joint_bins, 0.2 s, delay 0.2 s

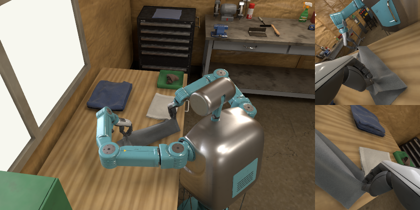R joints 111 25 -98 114 73 -85 97, 472 -56 903, -25 3 -97, 96 -11 -25, 0, tips 14 40 124, 20 54 125, 5 55 125. L joints 103 60 -90 87 126 -78 -73, 506 281 920, 0 -1 -100, 11 99 -1, 0, tips 17 -42 123, 21 -58 126, 4 -52 124. Torso joints 213. Base. Camera -405 724 1979, 62 -46 -64, -59 -81 1

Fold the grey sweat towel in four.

125 128 126 121 122 132 123 0 127 128 128 128 128 128 128 128 128 123 118 129 111 127 127 121 0 128 128 128 128 128 128 128 128 128 128 128 128 128
